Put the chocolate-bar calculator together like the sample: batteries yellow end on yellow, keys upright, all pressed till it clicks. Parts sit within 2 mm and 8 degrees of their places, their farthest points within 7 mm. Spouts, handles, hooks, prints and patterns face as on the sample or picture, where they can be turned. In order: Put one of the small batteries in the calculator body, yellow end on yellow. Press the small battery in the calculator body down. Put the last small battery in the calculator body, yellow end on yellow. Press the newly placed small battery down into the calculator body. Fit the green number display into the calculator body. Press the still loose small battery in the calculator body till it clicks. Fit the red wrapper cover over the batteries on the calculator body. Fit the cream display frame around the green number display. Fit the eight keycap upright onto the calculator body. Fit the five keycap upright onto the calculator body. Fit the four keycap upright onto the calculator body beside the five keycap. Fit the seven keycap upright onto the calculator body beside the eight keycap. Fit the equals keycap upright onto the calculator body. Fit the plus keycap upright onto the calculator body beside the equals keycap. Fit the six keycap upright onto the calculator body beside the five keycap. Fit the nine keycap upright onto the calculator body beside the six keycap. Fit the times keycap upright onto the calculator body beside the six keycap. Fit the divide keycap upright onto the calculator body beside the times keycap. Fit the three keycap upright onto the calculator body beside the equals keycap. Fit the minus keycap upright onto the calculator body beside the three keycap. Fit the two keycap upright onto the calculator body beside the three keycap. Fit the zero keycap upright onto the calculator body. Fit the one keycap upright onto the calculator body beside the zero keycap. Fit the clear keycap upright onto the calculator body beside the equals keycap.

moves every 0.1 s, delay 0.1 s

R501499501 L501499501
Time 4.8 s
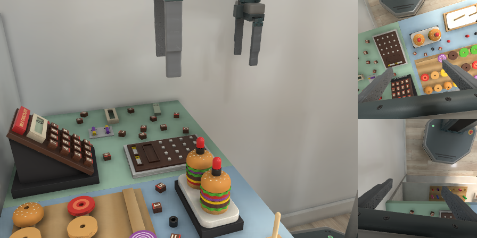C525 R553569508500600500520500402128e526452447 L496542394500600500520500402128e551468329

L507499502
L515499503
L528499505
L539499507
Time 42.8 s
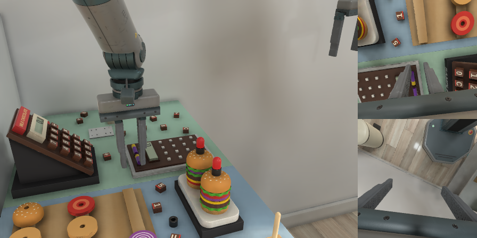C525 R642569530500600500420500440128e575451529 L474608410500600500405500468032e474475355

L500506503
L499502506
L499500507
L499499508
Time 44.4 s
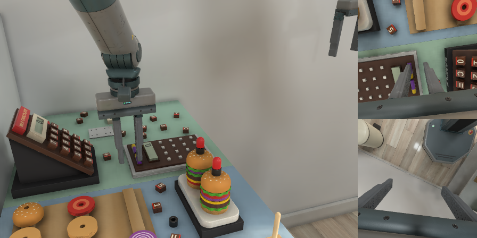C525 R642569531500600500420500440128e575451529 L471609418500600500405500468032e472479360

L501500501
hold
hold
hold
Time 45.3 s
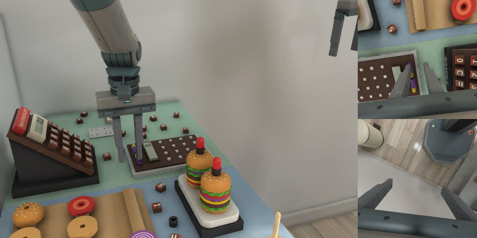C525 R642569531500600500420500440128e575451529 L471608419500600500405500468032e472478360

L466459527510468505500
L452465538511462507500e497490503
L442474546512458509500
L436481550511457510500
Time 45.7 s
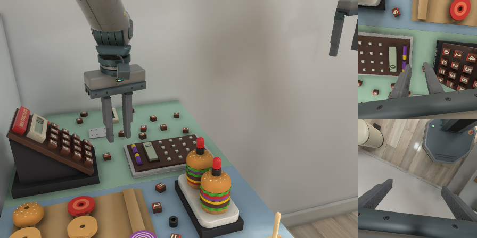C525 R643569530500600500420500441128e575451529 L462596425494599508418500443032e473473356

L434486550510457511500
L433489549509457513500
L433491548507457514500
L433493547505457515500
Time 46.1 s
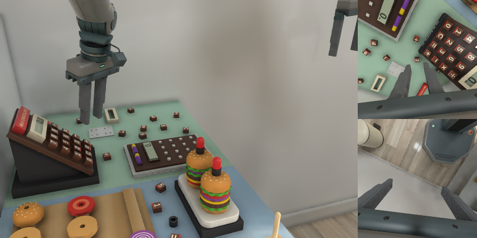C525 R642569531500600500420500440128e575451529 L440591441478597512453500412032e470476364

L433496546503456516500e493529571
L434499545502457516500
L439503541500459515500
L444506537499463514500
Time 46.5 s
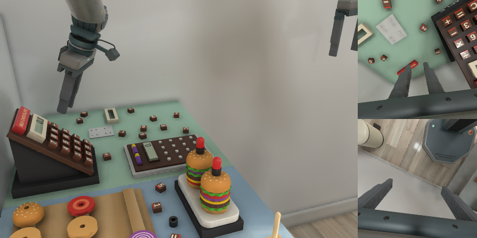C525 R642569530500600500420500440128e575451529 L419590454460592501498500400032e467485384

L454512530497466513500
L465519522497470512500
L477519515497476509500
L489514507498485506500
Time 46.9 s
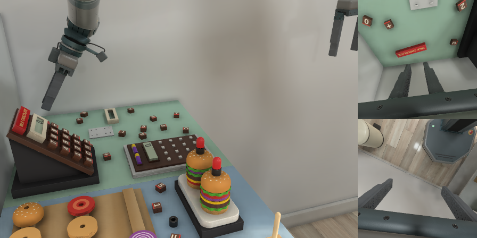C525 R642569531500600500420500440128e575451529 L402594465452586481536500407032e470495411

hold
L500502499499498502500
hold
hold
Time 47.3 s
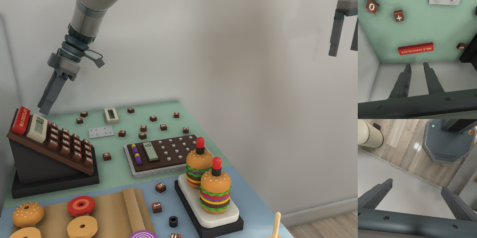C525 R642569531500600500420500440128e575451529 L398597467451583473548501412032e474499423

hold
L503503500500500500540
L503507500500500500540
L503511499500500500540
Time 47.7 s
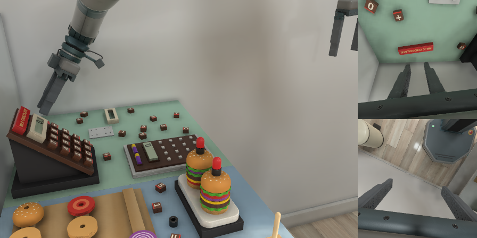C525 R642569530500600500420500440128e575451529 L398598467450583473548500412050e474500423

L502512499500500501540
L502513499500500501540
L502512500499500501540
L502513500499501500540
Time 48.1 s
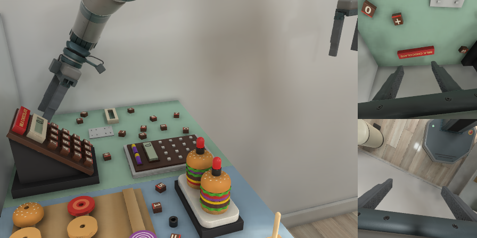C525 R642569530500600500420500440128e575451529 L398602467450582473548500412072e476502426

L502513500500501500514
L503513499500500500500
L503513500
L502516500
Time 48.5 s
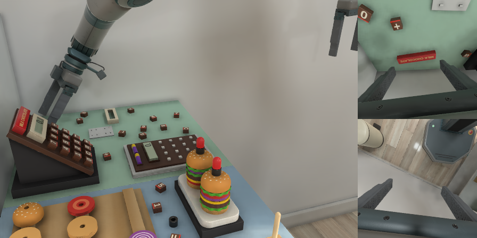C525 R642569531500600500420500440128e575451529 L398607467450582473548500412116e479506429

L502518500
L502515499
L503508499
hold
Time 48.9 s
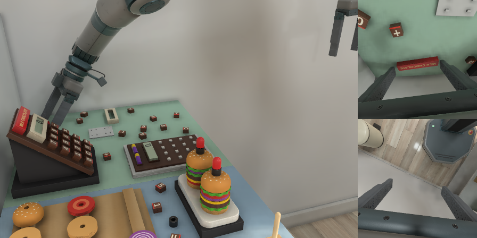C525 R642569530500600500420500440128e575451529 L398613467451583473548500412116e484510436

hold
hold
hold
hold
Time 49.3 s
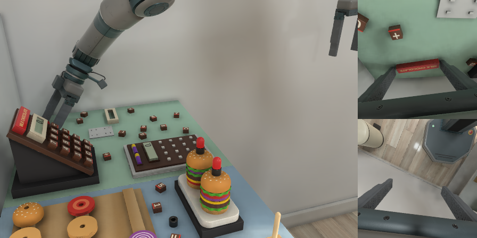C525 R642569530500600500420500440128e575451529 L398614467450582473548500412116e485511438

hold
L503497499500500500460
L503497499500500500460
L503497499500500500460
L503497499500500501490
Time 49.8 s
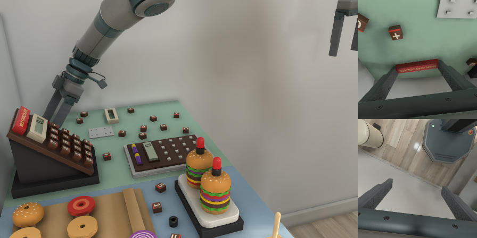C525 R642569531500600500420500440128e575451529 L398614467450582473548500412105e485511438

L502492499500500501490
L502484499500500500490
L506475498500501500500
L513469496
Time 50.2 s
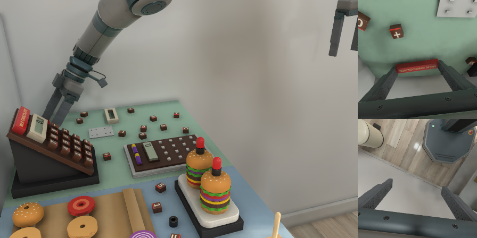C525 R642569531500600500420500440128e575451529 L398612468450582473548500412105e484510436

L522467494500502500500
L536469490500502500500
L549474487500503500500
L561482485500503499500
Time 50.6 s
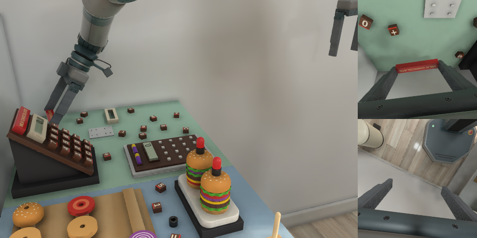C525 R642569530500600500420500440128e575451529 L405603466449582474546500411105e475502422

L567488483500504499500
L569493480
L569496476499503500500
L567497472499503500500
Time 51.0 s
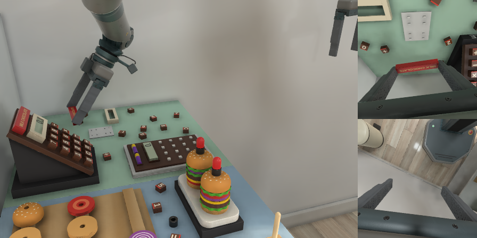C525 R642569530500600500420500440128e575451529 L425599461448582476542500409105e471498407

L565497468500504500500
L563498463500504499500
L560497458500504499500
L557498454
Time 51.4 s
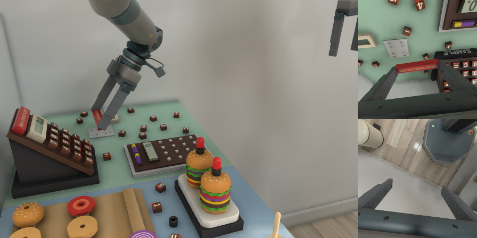C525 R642569531500600500420500440128e575451529 L445598452447582479538501408105e470497396

L554498452499503500500
L552502450499503500500
L550507450499504500500
L541514458
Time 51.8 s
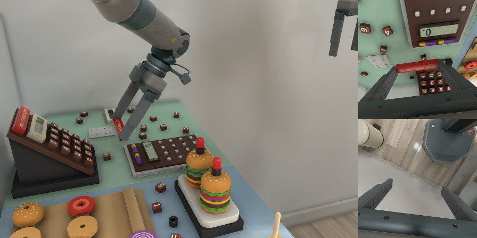C525 R642569530500600500420500440128e575451529 L462598437446582480535500406105e471497385

L532520468500503500500
L519518481
L511511490
hold
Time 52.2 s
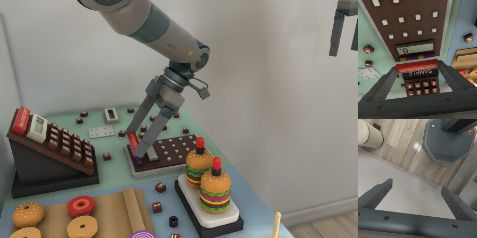C525 R642569530500600500420500440128e575451529 L472604428446582482532500405105e474500379

hold
hold
hold
L500502501500500495500
L498505502500500490500
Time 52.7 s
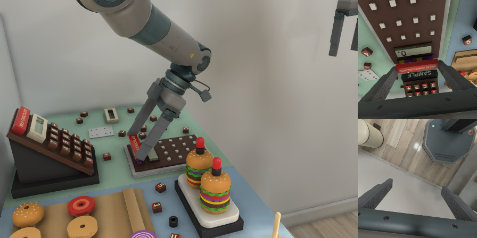C525 R642569530500600500420500440128e575451529 L472605427446582482532500405105e474501379

L497507502501500486500
L497507502501500486500
L499507501501500489500
L500505501
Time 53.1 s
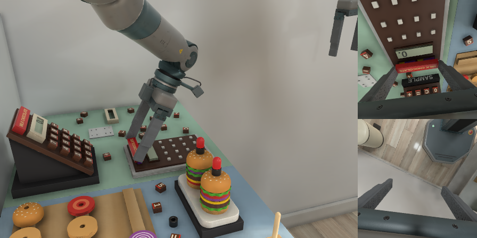C525 R642569530500600500420500440128e575451529 L471607428458589483531496405105e473498377

L502503499
L504501499
L506500497
L507500497500500501500
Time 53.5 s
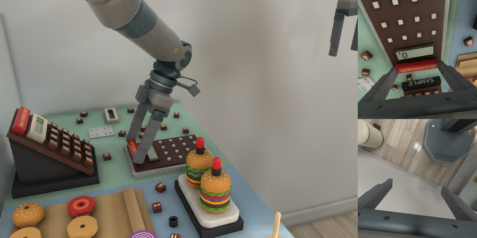C525 R642569530500600500420500440128e575451529 L471609428461591483531496405105e473496376

L506501498500500505500
L505502499500500509500
L504502499499500512500
L503503499499500512500
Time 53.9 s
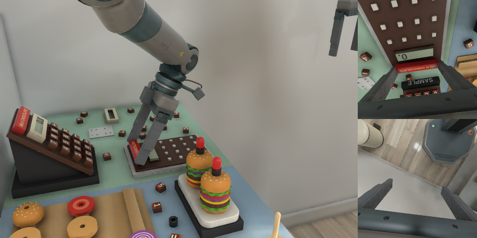C525 R642569530500600500420500440128e575451529 L472609427455588483532498405105e473498377

L502503500499500509500
L500502500
hold
hold
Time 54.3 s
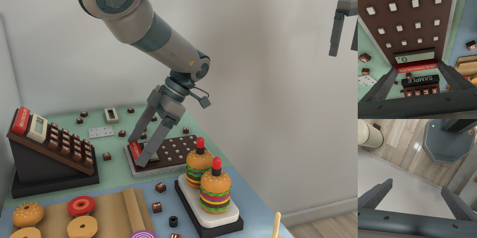C525 R642569530500600500420500440128e575451529 L472610428446582482532500405105e475503380

hold
L500503500
L500507500
L500510500e501503506
L500511500
L500506500
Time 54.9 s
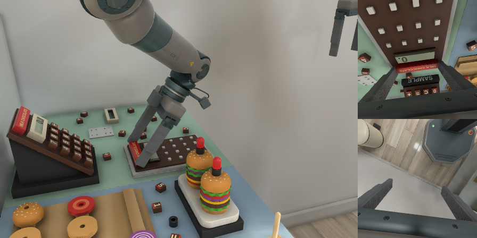C525 R643569530500600500420500440128e575451529 L472610428446582482532500405105e475504381

L500501500
L500500500
hold
hold
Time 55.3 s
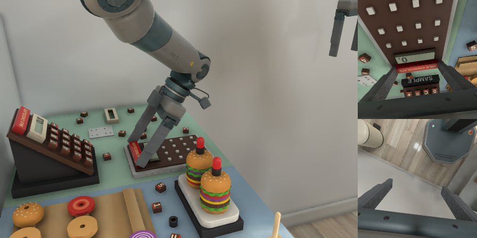C525 R642569531500600500420500440128e575451529 L472610428446582482532500405105e475503381

hold
hold
R501499500 L501499500500500500500
hold
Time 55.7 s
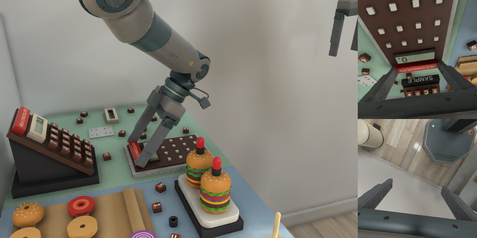C525 R642569530500600500420500440128e575451529 L472610428446582482532500405105e475503381

R501499500
hold
R502498499
hold
hold
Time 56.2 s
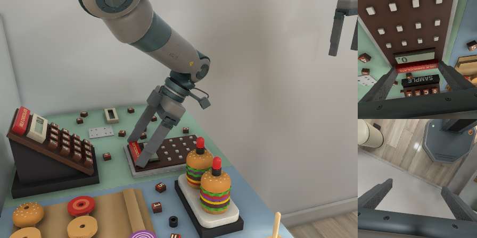C525 R642569531500600500420500440128e575451529 L472610428446582482532500405105e475503381

hold
L501499500500500500512
hold
hold
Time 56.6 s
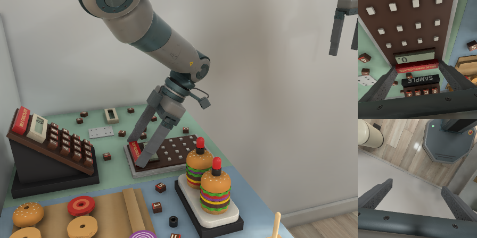C525 R642569530500600500420500440128e575451529 L472610428446582482532500405117e475503381

hold
L502496499
L501488499
L499479503501500499500
L494473515502500495500
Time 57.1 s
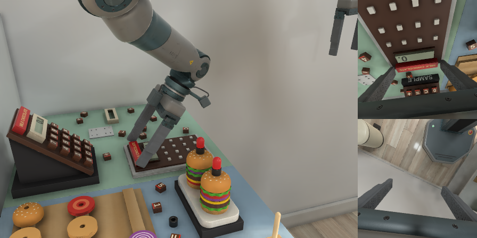C525 R642569530500600500420500440128e575451529 L472608428446582482532500405117e475503381

L488472530503500491500
L482477547504500488500
L476484559504500486500
L474490567505500484500
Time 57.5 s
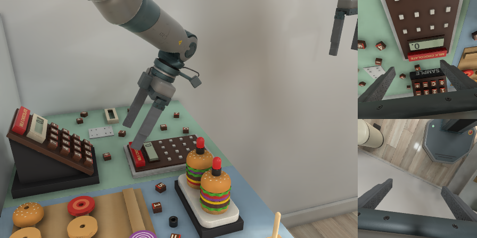C525 R642569530500600500420500440128e575451529 L468601437454587484532500405117e472497381

L473494570505500484500
L473496571506500483500
L473497572506500484500
L472499572506500484500
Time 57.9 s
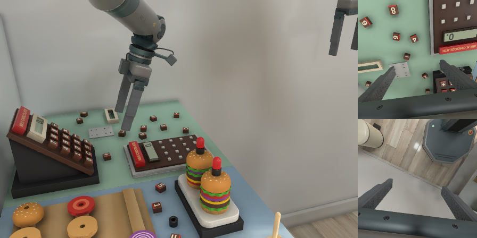C525 R642569531500600500420500440128e575451529 L458600458471595489532499405117e470494390

L472501572506500484500
L472504571506500484500
L475508568506500484500
L479513557506500487500
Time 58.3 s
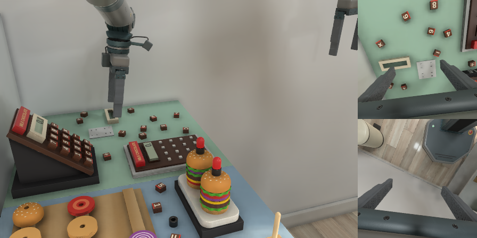C525 R642569530500600500420500440128e575451529 L448601481488599495532499405117e470496406

L486516542505500490500
L492513524503500494500
hold
hold
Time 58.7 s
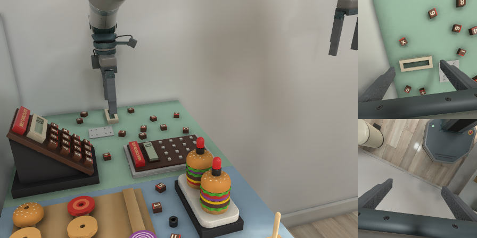C525 R642569531500600500420500440128e575451529 L443605494500600499532499405117e475501423

hold
hold
hold
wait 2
L502499499
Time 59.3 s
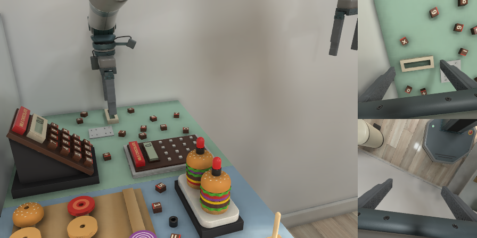C525 R642569530500600500420500440128e575451529 L443606494500600500532500405117e475501424

L502500499
hold
hold
hold
L501499500500500500486
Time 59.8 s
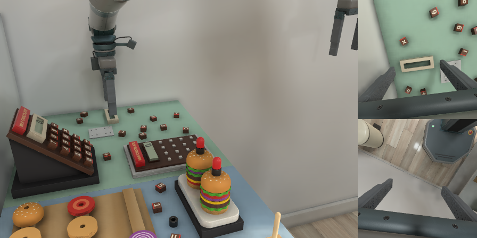C525 R642569530500600500420500440128e575451529 L443606494500600500532500405117e475501424

L501501500
L501504500
L502506500
L502508500
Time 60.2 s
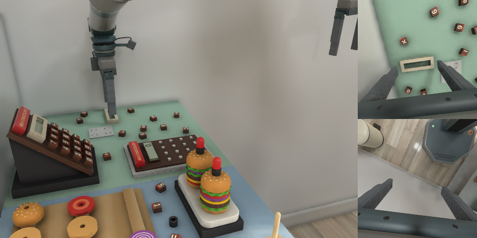C525 R642569530500600500420500440128e575451529 L443607494500600500532500405103e476502425

L502508500
L501508500
L501510500
L501512499
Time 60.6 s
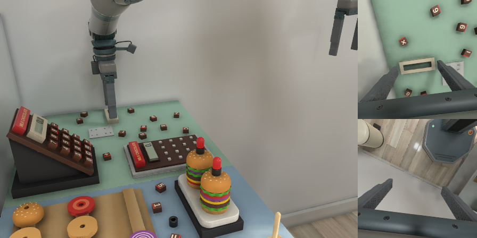C525 R642569530500600500420500440128e575451529 L443610494500600500532500405103e477504426

L501510499501500501500
hold
hold
hold
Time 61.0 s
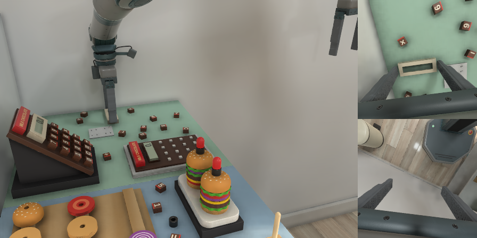C525 R642569530500600500420500440128e575451529 L443614494500600500532500405103e478505427

L502499499
hold
L502499500500500500460
L502498500500500500460
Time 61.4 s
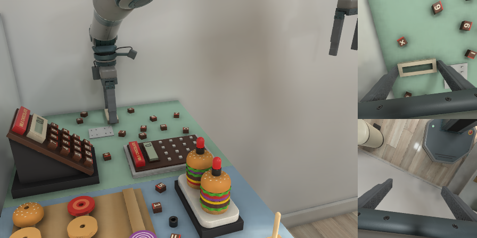C525 R642569530500600500420500440128e575451529 L443614494500600500532501405103e478506427

L502498500500500500460
L502498500500500500490
L501497500500500500490
L501490499499500500490
L502481498
L507472489
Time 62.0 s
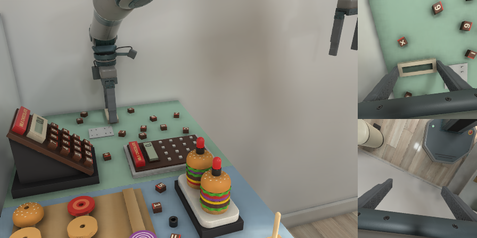C525 R642569530500600500420500440128e575451529 L443613495500600500532500405096e478505427

L514467478
L522470463
L529475452
L534482445
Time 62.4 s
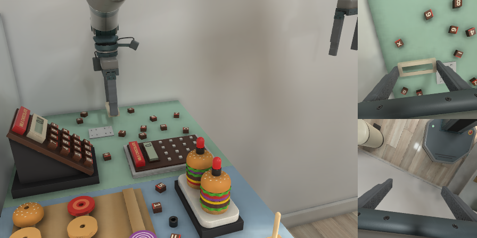C525 R642569531500600500420500440128e575451529 L446605490499600500532500405096e473500417

L536487442e488482442
L537491441e492484444
L537494440
L537495440
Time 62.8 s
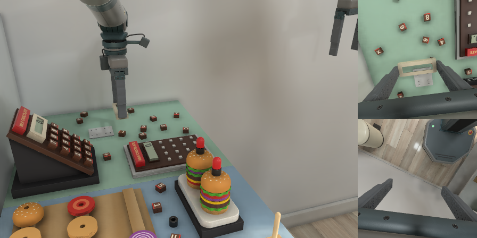C525 R642569530500600500420500440128e575451529 L456600473499600500532500405096e469494397

L536496440
L537498440
L537500440
L536503441
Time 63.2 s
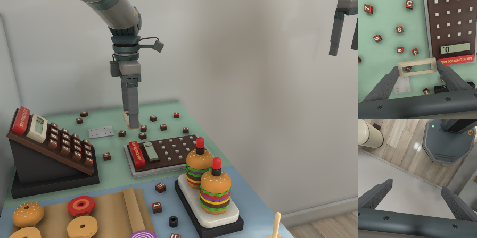C525 R642569530500600500420500440128e575451529 L468599454499600500532500405096e469490380

L535506443
L530511452
L523514463
L514512477
